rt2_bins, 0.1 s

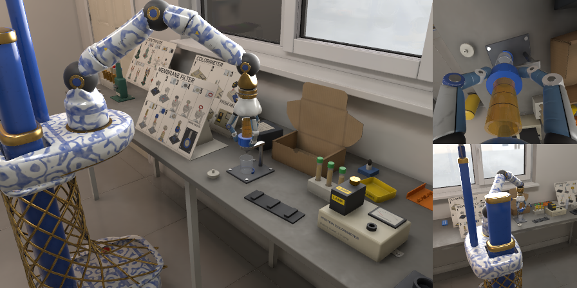R 448 -405 136, -1 0 -100, 71 -70 -1, 53, tips 0 -35 146, 29 17 146, -31 16 146. Base. Camera -351 -1303 689, 54 72 -43, 79 -61 -3

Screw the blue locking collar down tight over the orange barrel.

0 128 128 128 128 128 85 186 128 128 128 128 128 128 128 128 128 128 128 128
